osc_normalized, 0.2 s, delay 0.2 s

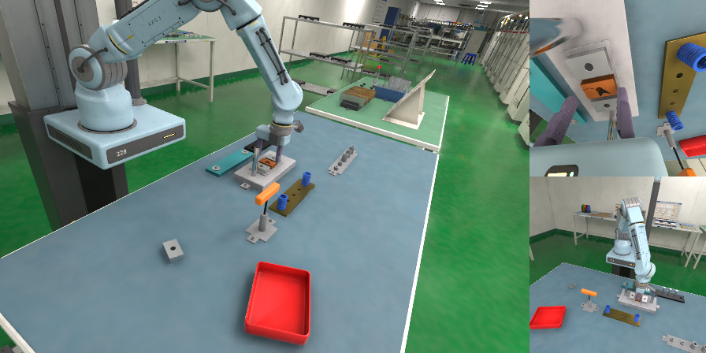R 546 242 67, 1 0 -100, 100 0 1, 60. Base. Camera 901 -495 486, -40 76 -52, 84 53 13

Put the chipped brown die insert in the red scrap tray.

[-0.002, -0.005, -0.073, 0.000, 0.000, 0.000, -0.66, 0.000, 0.000, 0.000]
